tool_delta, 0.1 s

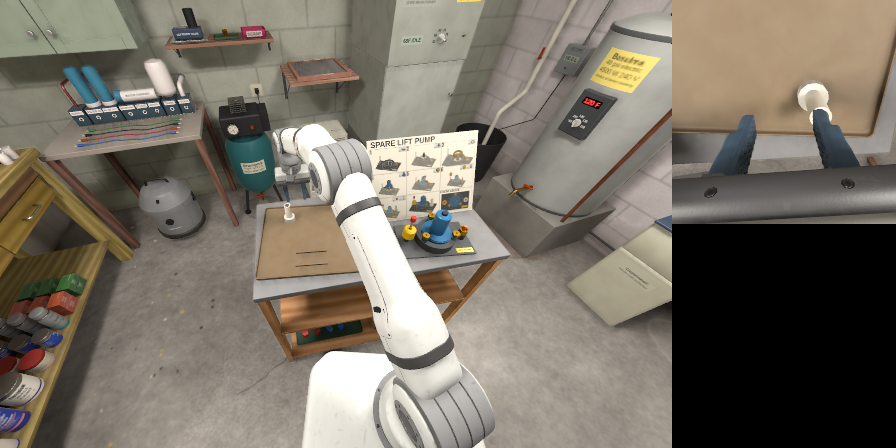R -147 594 678, 1 100 0, -98 0 -21, 49. Base. Camera 730, 0 74 67, 100 0 0

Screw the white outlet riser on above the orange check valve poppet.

R485530512500499487500
